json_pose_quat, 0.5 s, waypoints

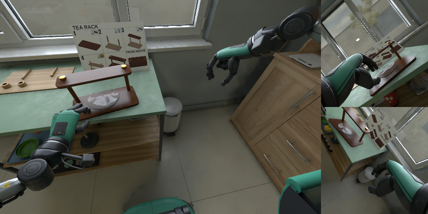R 464 -300 229, 1 0 -100, 88 48 1, 35, tips 14 22 125, 24 71 126, 6 71 126, -10 40 66, -21 39 59. L 473 193 106, 72 -11 -69, -68 11 -72, 24, tips 15 -27 124, 23 -66 126, 7 -66 125, -10 -40 66, -22 -39 60. Base. Head -11 41. Camera 135 -17 495, 65 -15 -75, -20 -98 2
{"right": {"position": [0.464, -0.300, 0.229], "rotation": [0.003, 0.509, 0.861, 0.002], "gripper": 0.035, "thumb": [0.014, 0.022, 0.125], "index": [0.024, 0.071, 0.126], "middle": [0.006, 0.071, 0.126], "ring": [-0.010, 0.040, 0.066], "little": [-0.021, 0.039, 0.059]}, "left": {"position": [0.473, 0.193, 0.106], "rotation": [0.257, -0.598, 0.699, -0.298], "gripper": 0.024, "thumb": [0.015, -0.027, 0.124], "index": [0.023, -0.066, 0.126], "middle": [0.007, -0.066, 0.125], "ring": [-0.010, -0.040, 0.066], "little": [-0.022, -0.039, 0.060]}, "base": [0.000, 0.000, 0.000], "head": [-0.200, 0.720]}

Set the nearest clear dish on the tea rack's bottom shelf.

{"done": true}
